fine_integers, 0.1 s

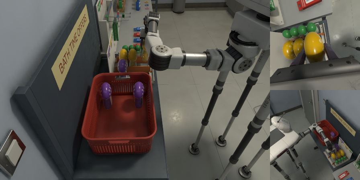R 481 -500 188, 1 -36 -93, -94 31 -13, 59. Base. Camera 908 552 839, -22 -70 -68, -95 33 -2
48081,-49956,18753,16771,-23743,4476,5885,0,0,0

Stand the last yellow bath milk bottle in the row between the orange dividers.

48438,-49997,16953,16794,-23731,4483,5374,5,2,0
